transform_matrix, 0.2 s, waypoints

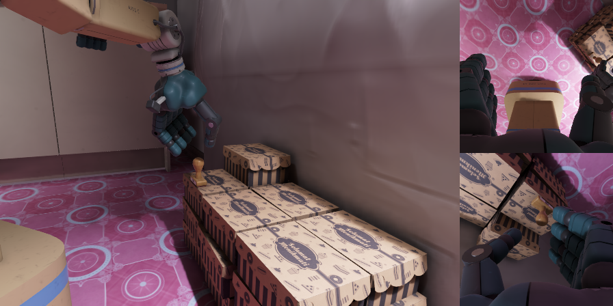R 520 -358 377, 40 -10 -91, 6 99 -8, 51, tips 0 -40 180, 43 37 183, 14 37 183, -14 37 183, -43 37 183. L 624 -25 642, 0 0 -100, 0 -100 0, 156, tips 0 97 180, 43 -93 183, 14 -93 183, -14 -93 183, -43 -93 183. Camera -108 -687 513, 91 34 -24, 35 -94 2
right matrix: -0.915 0.064 0.397 0.520 0.027 0.995 -0.098 -0.358 -0.402 -0.079 -0.912 0.377; gripper: 0.051; thumb: 0.000 -0.040 0.180; index: 0.043 0.037 0.183; middle: 0.014 0.037 0.183; ring: -0.014 0.037 0.183; little: -0.043 0.037 0.183
left matrix: 1.000 0.002 -0.002 0.624 0.002 -1.000 0.002 -0.025 -0.002 -0.002 -1.000 0.642; gripper: 0.156; thumb: 0.000 0.097 0.180; index: 0.043 -0.093 0.183; middle: 0.014 -0.093 0.183; ring: -0.014 -0.093 0.183; little: -0.043 -0.093 0.183

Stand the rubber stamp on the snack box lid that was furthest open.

right matrix: -0.913 0.061 0.403 0.523 0.024 0.995 -0.097 -0.350 -0.407 -0.078 -0.910 0.379; gripper: 0.052; index: 0.043 0.038 0.183
left matrix: 1.000 0.002 -0.002 0.624 0.002 -1.000 0.001 -0.025 -0.002 -0.001 -1.000 0.642
